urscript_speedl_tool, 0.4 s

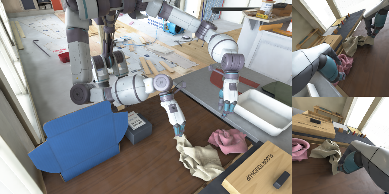R 175 647 558, 21 98 -5, 14 -8 -99, 0, tips 20 48 154, 25 65 155, 9 55 84. L 407 601 665, 0 100 0, 2 0 100, 18, tips 21 -31 153, 23 -85 155, 9 -55 93. Base. Camera 736, 2 61 79, 100 -3 0

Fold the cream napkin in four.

speedl(in_tool([-0.028, 0.005, -0.016, 0.07, -0.01, -0.31]), a=5) # right
rq_move(255) # right
set_thumb([0.000, -0.002, 0.002]) # right
set_index([0.000, 0.003, 0.001]) # right
set_middle([0.000, 0.000, 0.001]) # right
speedl(in_tool([0.041, -0.093, 0.043, 0.00, -0.01, 0.12]), a=5) # left
rq_move(217) # left
set_thumb([0.000, 0.000, 0.000]) # left
set_index([0.000, 0.000, 0.000]) # left
set_middle([0.000, 0.000, 0.000]) # left
set_base([0.000, 0.000, 0.000])
